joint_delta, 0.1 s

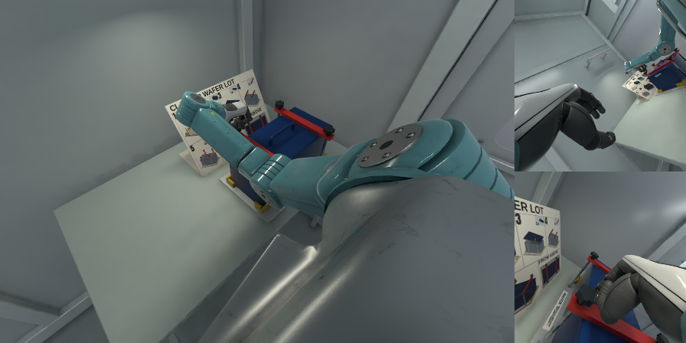R joints 40 18 -2 73 -43 -107 86, 497 -521 954, 0 -34 -94, -28 -90 33, 0, tips 21 44 80, 17 51 125, 6 43 75. L joints -27 23 44 132 108 -72 -56, 297 289 1037, 40 -51 -76, -52 56 -64, 40, tips 15 -20 124, 22 -74 125, 4 -74 125. Torso joints 362. Base. Head -54 49. Camera 96 -64 1415, 39 -53 -75, -81 -59 0

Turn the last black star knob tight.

R478464521545461510463500t500500500i501496499m500500500 L501501500499500500501501t500500500i500500500m500500499 B500500500
